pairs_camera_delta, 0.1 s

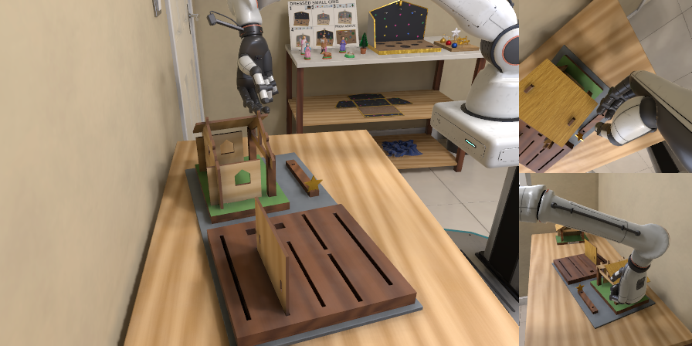R 7 -184 1086, 34 79 -51, -19 59 78, 15, tips 21 48 176, 34 85 178, 8 85 178, -14 57 94, -30 55 85. Base. Camera 533, -4 -88 -48

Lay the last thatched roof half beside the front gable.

position x=+10 y=-3 z=-17 rotation rx=+6.7 ry=-5.3 rz=+1.0 grip=+1 thumb thumb_x=+0 thumb_y=+0 thumb_z=+0 little little_x=+0 little_y=+0 little_z=-1 | base forward=+0 left=+0 turn_left=+0.0
